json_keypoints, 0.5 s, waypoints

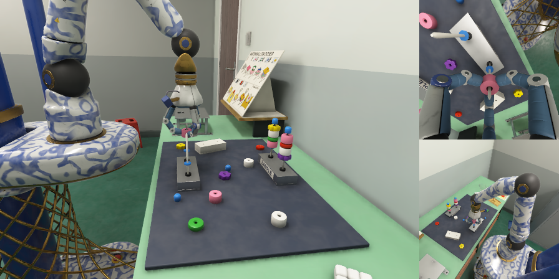R 388 -58 127, 0 1 -100, -42 91 1, 26, tips 0 -20 131, 18 10 131, -18 11 131. Base. Camera 361 -712 353, 14 93 -35, 99 -14 2
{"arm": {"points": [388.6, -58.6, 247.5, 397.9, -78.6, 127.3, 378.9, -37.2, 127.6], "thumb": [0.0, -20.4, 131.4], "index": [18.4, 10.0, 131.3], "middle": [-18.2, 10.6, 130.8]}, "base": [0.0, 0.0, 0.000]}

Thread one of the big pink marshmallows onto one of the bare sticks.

{"arm": {"points": [386.5, -60.0, 202.7, 393.0, -73.4, 82.6, 380.0, -45.2, 82.8], "thumb": [0.0, -17.1, 130.3], "index": [12.0, 6.4, 127.9], "middle": [-12.6, 8.2, 127.9]}, "base": [0.0, -0.1, 0.000]}
